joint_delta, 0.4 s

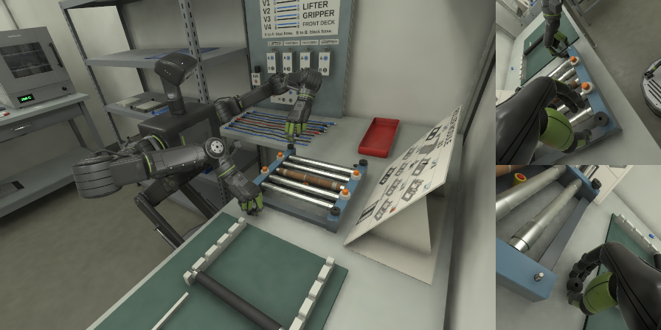R joints 120 46 -111 125 -110 72 -96, 450 -145 18, -1 0 -100, 100 0 -1, 18, tips 15 29 124, 24 60 126, 7 63 125, -10 43 56, -22 42 51. L joints 114 55 -94 94 133 -80 -48, 435 194 114, -1 0 -100, -1 100 0, 34, tips 15 -22 124, 24 -71 125, 6 -72 125, -10 -41 66, -22 -39 60. Torso joints 255. Base. Camera 835 -605 552, -54 66 -52, 81 57 -11

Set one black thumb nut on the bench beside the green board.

R499499500496500499497485t502515496i499493498m499492497r500500500l500500500 L500500500498499499500501t500500500i500500500m500501500r500500500l500500500 B500500500
